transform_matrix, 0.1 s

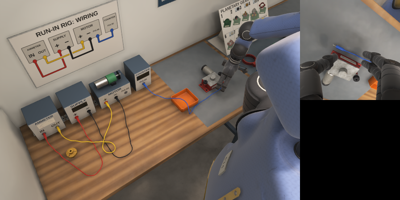R 157 -775 69, 11 -2 -99, 21 98 0, 70, tips 0 -47 175, 15 46 177, -15 46 177. Base. Camera 241 258 1142, 21 -58 -79, -95 -30 -3
matrix: -0.971 0.212 0.111 0.157 0.211 0.977 -0.020 -0.775 -0.112 0.004 -0.994 0.069; gripper: 0.070; thumb: 0.000 -0.047 0.175; index: 0.015 0.046 0.177; middle: -0.015 0.046 0.177
base: 0.000 0.000 0.000

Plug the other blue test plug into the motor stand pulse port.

matrix: -0.970 0.212 0.119 0.153 0.213 0.977 -0.004 -0.781 -0.117 0.022 -0.993 0.065; thumb: 0.000 -0.046 0.175
